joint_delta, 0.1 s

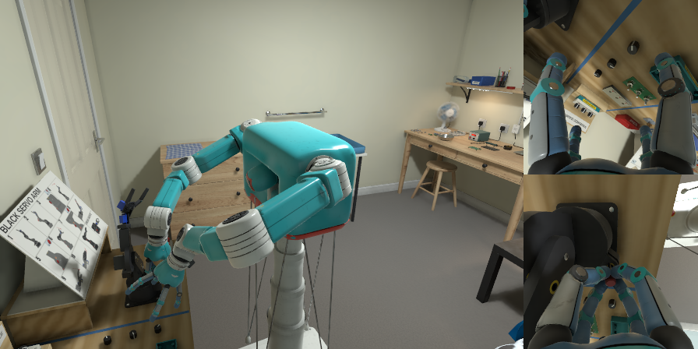R joints 70 11 -72 66 61 -83 -61, 496 -10 900, 12 -6 -99, -61 78 -12, 8, tips 0 -10 122, 9 0 123, 0 12 122, -12 0 122. L joints 79 43 -99 106 -141 59 -86, 517 144 934, 57 -6 -82, -82 10 -57, 126, tips 0 73 123, 73 0 123, 0 -73 123, -73 0 123. Torso joints 539. Base. Camera 504 897 1595, -37 -85 -38, -92 39 0

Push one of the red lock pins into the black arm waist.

R501496500496500501500492t499508496i484505491m495480488r520504489 Lt500500500i500500500
